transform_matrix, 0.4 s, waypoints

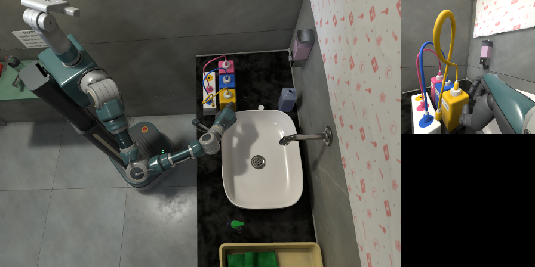R 444 -418 158, 44 57 -69, 87 -11 47, 14, tips 17 26 106, 17 67 108, 6 43 74, -10 40 66, -22 39 59. Base. Camera 63 -892 1348, 17 35 -92, 77 -63 -10
matrix: -0.195 0.874 0.445 0.444 0.811 -0.111 0.574 -0.418 0.551 0.473 -0.687 0.158; gripper: 0.014; thumb: 0.017 0.026 0.106; index: 0.017 0.067 0.108; middle: 0.006 0.043 0.074; ring: -0.010 0.040 0.066; little: -0.022 0.039 0.059
base: 0.000 0.000 0.000

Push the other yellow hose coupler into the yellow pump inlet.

matrix: -0.344 0.742 0.576 0.410 0.928 0.174 0.330 -0.413 0.144 0.648 -0.748 0.133; thumb: 0.017 0.026 0.107; middle: 0.006 0.044 0.074; ring: -0.010 0.041 0.066; little: -0.021 0.040 0.058
